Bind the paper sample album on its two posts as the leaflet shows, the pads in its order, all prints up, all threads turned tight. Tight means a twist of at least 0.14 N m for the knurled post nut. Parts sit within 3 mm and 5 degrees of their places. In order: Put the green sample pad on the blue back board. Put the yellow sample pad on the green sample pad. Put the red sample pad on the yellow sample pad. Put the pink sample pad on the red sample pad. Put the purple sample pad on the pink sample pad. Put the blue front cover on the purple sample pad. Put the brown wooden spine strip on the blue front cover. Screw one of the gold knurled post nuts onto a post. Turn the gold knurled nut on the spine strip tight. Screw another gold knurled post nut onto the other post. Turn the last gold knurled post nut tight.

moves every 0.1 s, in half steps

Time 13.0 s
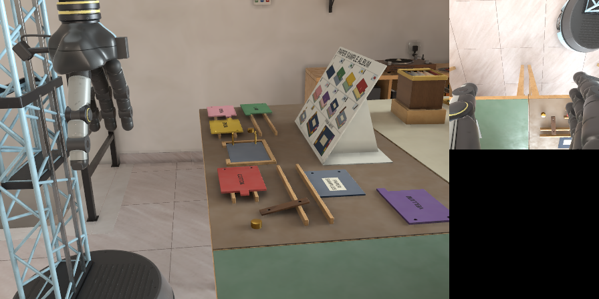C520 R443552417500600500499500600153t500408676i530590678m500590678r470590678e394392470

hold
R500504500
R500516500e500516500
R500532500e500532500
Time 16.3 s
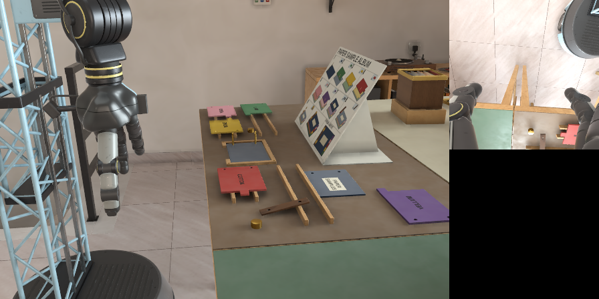C520 R447577431500600500486500599140t500417676i530624657m500580679r470624657e398411474

R533498622500466500500t500508499m500490499
R534498626500464500500t500507500m500490500
R532498626502464501500t500506500m500490500
R532498626502464501500t500507500m500489500
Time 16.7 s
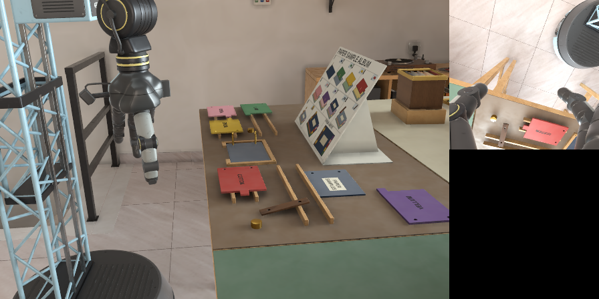C520 R454576456500600499461501592119t500426676i530624657m500567678r470624657e409403482

R532500626502466501500t500507500m500488500
R532500626502466500500t500508500m500488500
R534500626500466500500t500508500m500489500
R532500626500464502500t500509499m500489498e583480563
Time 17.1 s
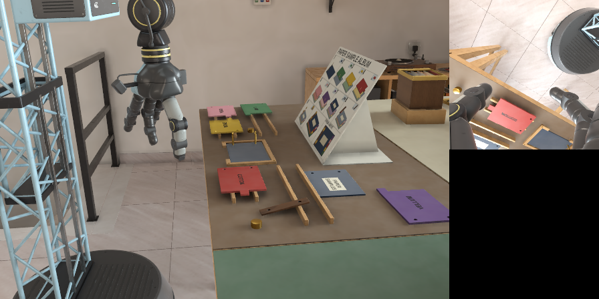C520 R460576482501600499440501580096t500434676i530624657m500553678r470624657e426397493

R534500628500464502500t500509500m500489493e568488554
R532502626502464501500t500509500m500488488e556494544
R532504624502466500500t500510500m500489485e548502536
R532504626500466500500t500510500m500490489e541508527
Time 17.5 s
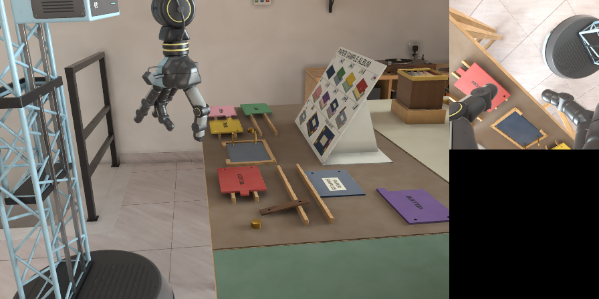C520 R468577508500600500421500562070t500444676i530624657m500537666r470624657e440395504

R532504626500464500500t500509497m500491494e550508535
R532504624502464500500t500510492m500491498e561508549
R534504626502466500500t500511487m500497500e562510555
R532504626500466500500t500511485m500496500e560514554
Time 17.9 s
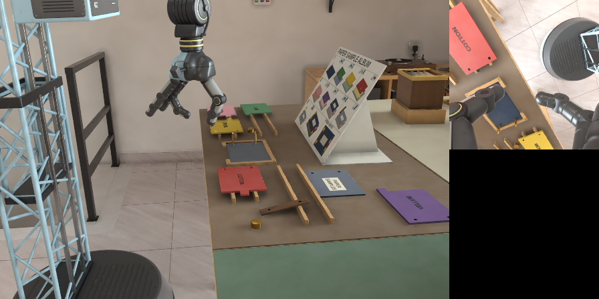C520 R475577534500600500409500540047t500457669i530624657m500527660r470624657e451397513

R532504624500464500500t500510489m500498500e558516554
R532506624500464500500t500509494e561518559
R532508626500466502500t500507498e561520566
R534508626500466502500t500498503m500499500
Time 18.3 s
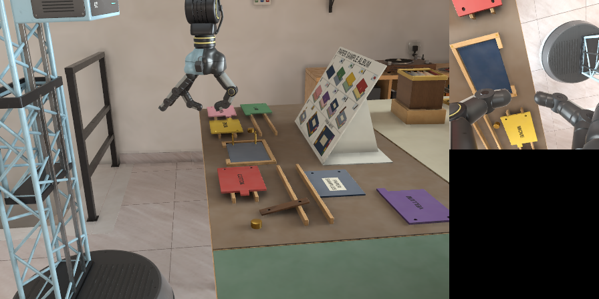C520 R482579559500600499401500516034t500469657i530624657m500526660r470624657e464400525

R534506626502468500500t500499502i500498502m500492497r500498502
R534506626502474500500t500503500i500500499m500500499r500500499e552520574
R534508624500480500500m500502500e550526572
R533508624500486500500e547528575
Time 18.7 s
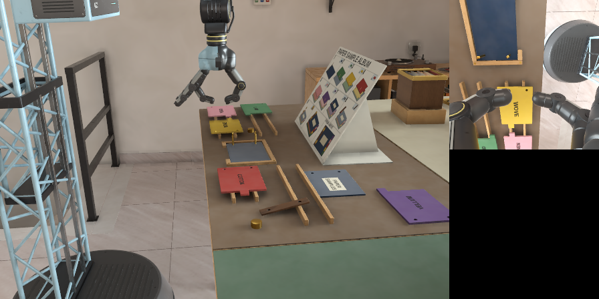C520 R489580585500600500400500497030t500470659i530622660m500524659r470622660e476405541

R532508626502492500500i500503497m500502501r500503497e545528576
R532508626i500503497r500503497e540530575
R534510624i500503497r500503497e538534575
R533510624500500498500e536538574
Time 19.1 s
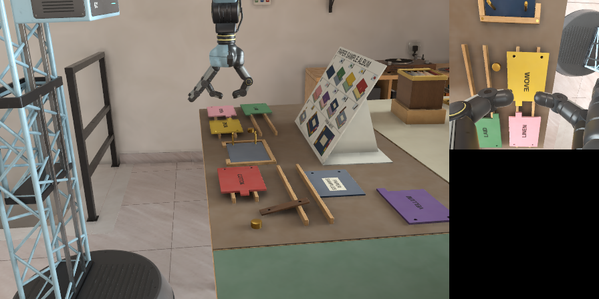C520 R496582611499600500400499493031t500472658i530619662m500526660r470619662e485411557

R534510626i500503497r500503497
R534510624i500503497r500506494
R531512622i500503497
R528522610i500504497e525550570
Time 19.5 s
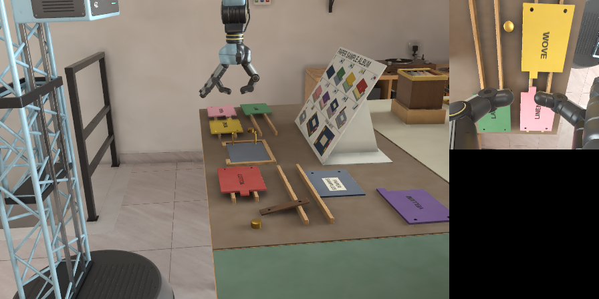C520 R503584636500600499400500493031t500472658i530616664m500526660r470618663e491419573

R524534591i500505496e524556558
R515542554
R507538523i500505496
R501524504i500505496
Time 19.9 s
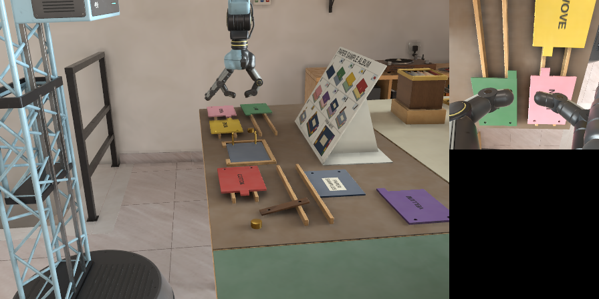C520 R506592650500600499400500493031t500472658i530621660m500526660r470619662e495429582

hold
hold
hold
hold
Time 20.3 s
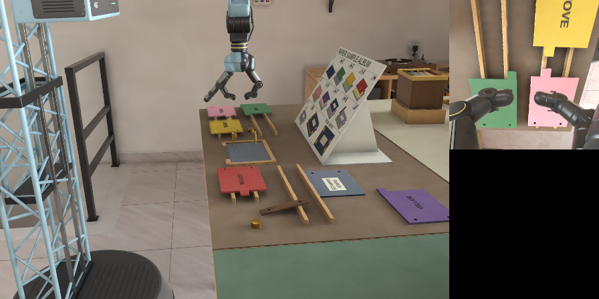C520 R506593649500600500400500493031t500472658i530625657m500526660r470619662e495430583

R502496501500510500500t500498500m500502500
R505492505500524500500t500495500m500506500
R509492510500542500500t500491500m500509500
R509494512500556500500t500489505m500511505e497494515
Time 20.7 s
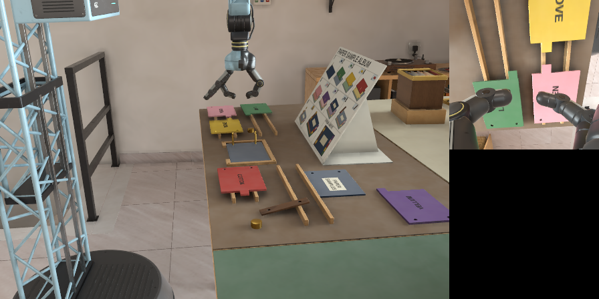C520 R507592650500600500400500509040t500468658i530625657m500531660r470619662e495429584

R511496514500568500500t500488511m500511511e498496519
R513496513500574500500t500489514m500509514
R514496515500576500500t500490513m500510513
R514496517500576500500t500490508m500510508
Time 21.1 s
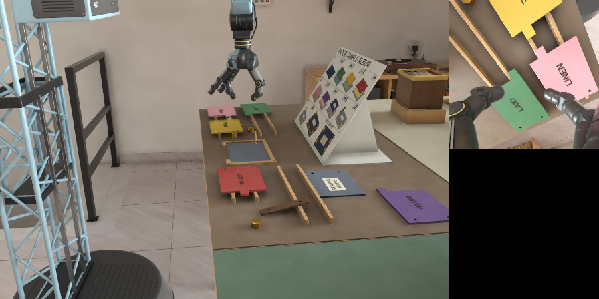C520 R510591653500600500418500557068t500454672i530625657m500545675r470619662e494427589

R515496519500578500500t500490504m500511504
R514498517500578500500t500490501m500511501e495494530
R514498517500578500500t500489500m500511500
R514498515500578500500t500488499m500511499
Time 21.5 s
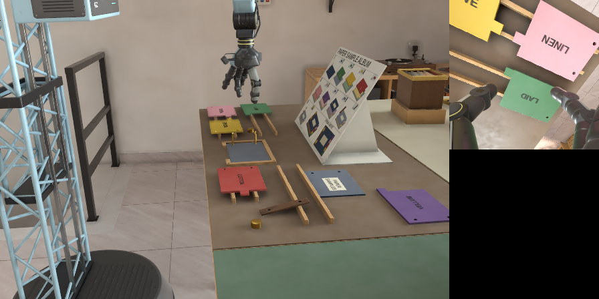C520 R513591657500600500461500592095t500441677i530625657m500558679r470619662e493425596

R514498515500578500500t500488499m500511499
R512500518500578500500m500508500
R514500517500578500500m500505500
R514500517500578500500t500497500
